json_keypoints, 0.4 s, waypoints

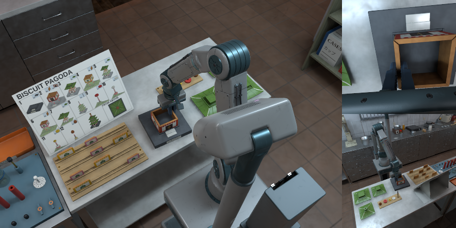R 453 1 62, 0 0 -100, 8 100 0, 7. Base. Camera -240 425 1195, 49 -30 -82, -53 -85 -1
{"arm": {"points": [452.6, 1.3, 182.1, 451.8, -12.0, 62.1, 454.0, 14.7, 62.1]}, "base": [0.0, 0.0, 0.000]}

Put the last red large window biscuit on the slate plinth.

{"arm": {"points": [452.4, 1.3, 182.4, 450.9, -20.4, 62.4, 454.8, 23.2, 62.4]}, "base": [-0.5, 0.0, 0.000]}
